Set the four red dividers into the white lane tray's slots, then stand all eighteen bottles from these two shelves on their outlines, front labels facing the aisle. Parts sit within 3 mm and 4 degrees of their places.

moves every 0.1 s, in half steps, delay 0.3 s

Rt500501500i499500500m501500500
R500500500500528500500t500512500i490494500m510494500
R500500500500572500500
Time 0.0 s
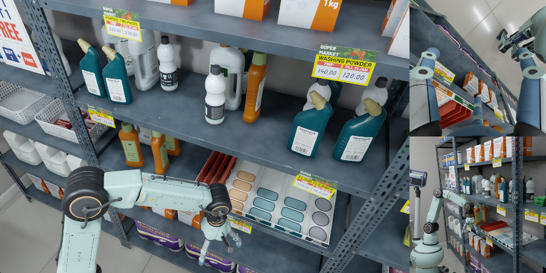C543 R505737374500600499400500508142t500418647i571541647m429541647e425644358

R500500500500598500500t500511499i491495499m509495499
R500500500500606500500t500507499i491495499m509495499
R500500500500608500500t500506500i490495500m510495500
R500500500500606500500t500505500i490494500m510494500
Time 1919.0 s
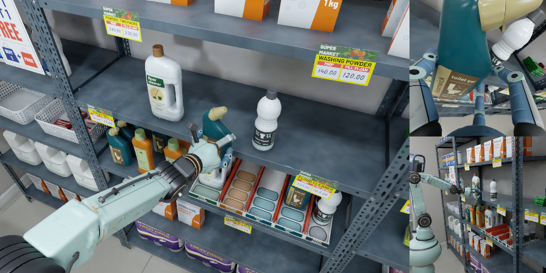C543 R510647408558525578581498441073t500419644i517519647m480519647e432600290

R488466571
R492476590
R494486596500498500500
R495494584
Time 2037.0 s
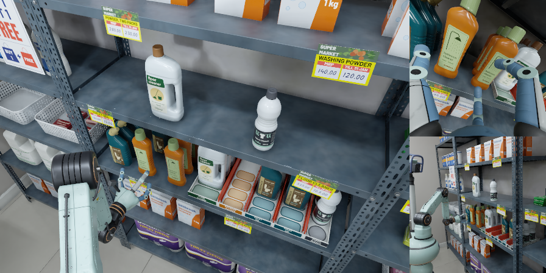C543 R431730440541501591591504459106t500405640i537522647m461523647e413644375

B495517500
B497509500
hold
hold
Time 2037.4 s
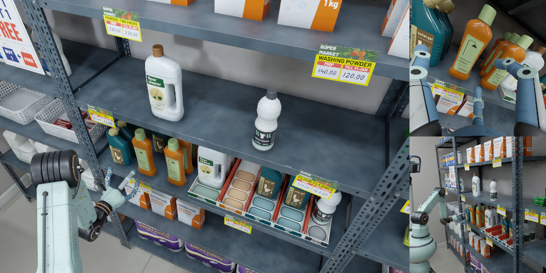C543 R419730442541500591591504459106t500405640i537522647m461523647e401644377

hold
hold
hold
hold
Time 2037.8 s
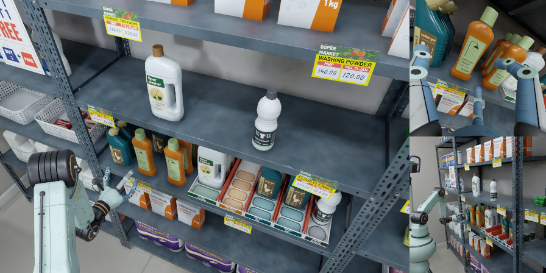C543 R419730442541501591591504459106t500405640i537522647m461523647e398644377

hold
R505500513t500512505i523513500m478512500
R509500527t500522506i526515500m475514500
R516502536
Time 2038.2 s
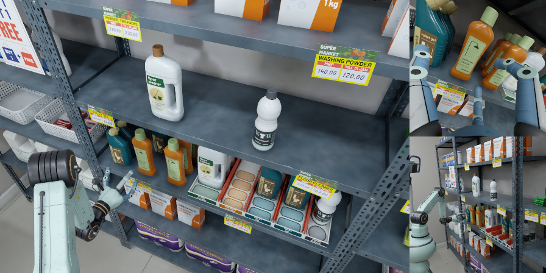C543 R418730442541501591591504459106t500405640i537522647m461523647e398644377

R518500540
R514500534
R510500523
R505500513
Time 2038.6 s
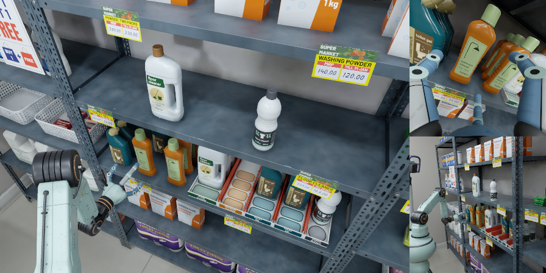C543 R420730447541500591591504459127t500424646i560535647m440535647e401645378

R502500504
hold
hold
hold
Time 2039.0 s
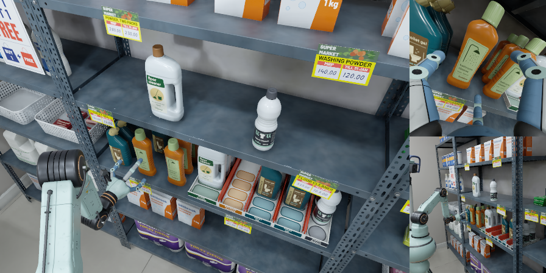C543 R423730452541500591591504459129t500427647i563536647m437536647e403646379

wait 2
R510500521
R520500542
R526500555
R528500559
R528500557
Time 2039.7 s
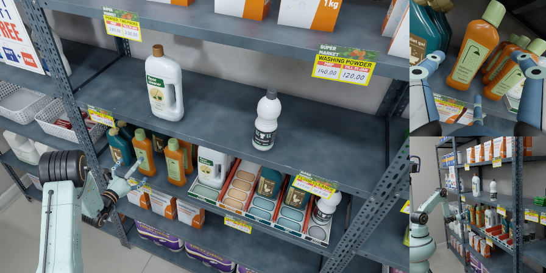C543 R424730456541500591591503459129t500427647i563536647m437536647e404646379

R525498551
R521500543
R514500534
R510500521
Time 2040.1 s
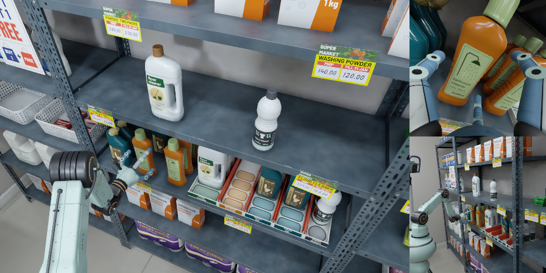C543 R430730468542500591591503458129t500427647i563536647m437536647e409649381

hold
hold
hold
Rt500518502i487492502m513493502
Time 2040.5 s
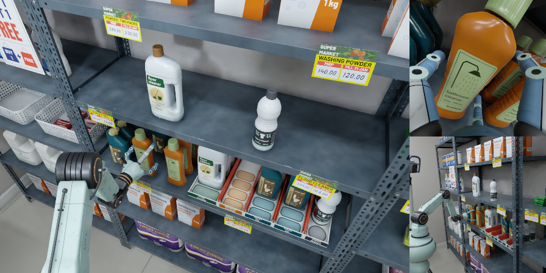C543 R433730475541500591591503459129t500427647i563536647m437536647e411651382

Ri485491502m515491502
Rt500515501i486492501m514492501
Rt500513499i490494499m510494499
Rt500513499i489492499m511493499
Ri488490499m513490499
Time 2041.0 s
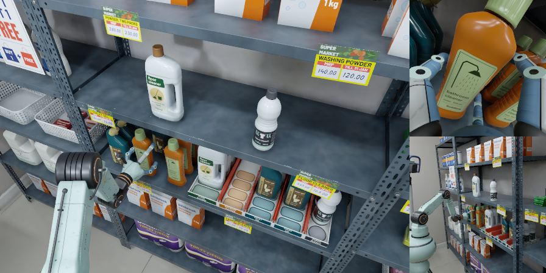C543 R433730474541500591591503459109t500439648i554531648m445532648e411651382

Ri486487499m515486499
Ri486484498m516483498
Ri487482497m515481497
Ri489482497m513480497
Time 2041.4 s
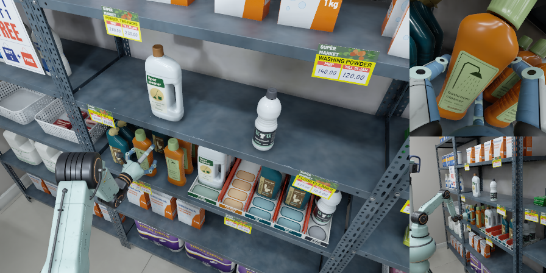C543 R433730474541500591591503459097t500441648i547529647m453530647e411651382

hold
hold
R498496500
R498494500502500498500
